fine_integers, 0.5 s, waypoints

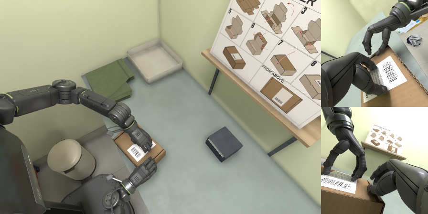R 446 -99 888, 74 35 -57, 65 -15 74, 14, tips 13 26 104, 18 53 105, 3 53 106, -11 53 102, -24 55 92. L 453 -23 882, 0 -2 -100, -27 96 -2, 51, tips 16 -4 105, 17 -65 105, 4 -70 105, -11 -64 102, -23 -66 92. Base. Camera 376 -316 1650, 30 46 -84, 82 -57 -2
44636,-9891,88788,17843,18029,12388,1401,1286,2636,10427,1752,5297,10508,345,5296,10558,-1091,5342,10223,-2364,5501,9217,45317,-2257,88175,-4345,31108,-337,5087,1594,-424,10463,1725,-6532,10526,383,-7008,10481,-1074,-6432,10193,-2317,-6571,9201,0,0,0

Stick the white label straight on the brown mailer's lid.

44656,-9890,88408,17873,18067,12346,3188,873,839,10524,1751,5236,10558,344,5289,10560,-1093,5335,10226,-2355,5487,9215,48753,-1619,87982,-4353,31081,-373,3205,1317,-1911,10360,1744,-6089,10428,336,-6951,10470,-1076,-6413,10190,-2327,-6570,9200,9,-1,2
